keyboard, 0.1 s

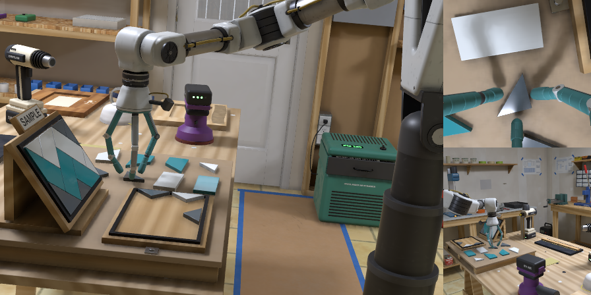R -171 467 1359, 0 100 0, -74 0 -68, 40, tips 0 -27 200, 23 13 199, -23 13 199. Base. Camera 534, 2 28 96, 100 -9 0

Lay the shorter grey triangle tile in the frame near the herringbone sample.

> f2 x1
